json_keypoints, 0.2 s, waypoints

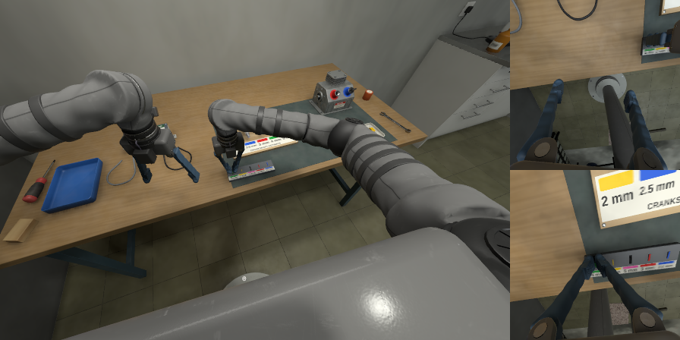R 528 -42 26, 0 2 -100, 3 -100 -2, 2. L 440 135 161, 0 0 -100, -25 -97 0, 124. Camera 91 -19 596, 58 -15 -80, -26 -97 0
{"right": {"points": [527.9, -44.8, 145.8, 527.4, -31.2, 26.1, 528.1, -53.4, 25.6]}, "left": {"points": [440.2, 135.4, 280.9, 422.5, 65.5, 161.0, 458.1, 205.1, 160.9]}}

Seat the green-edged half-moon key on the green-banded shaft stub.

{"right": {"points": [527.4, -45.7, 151.4, 526.9, -32.3, 31.7, 527.6, -52.2, 31.1]}, "left": {"points": [440.4, 135.3, 280.8, 422.7, 65.4, 160.9, 458.2, 205.0, 160.8]}}
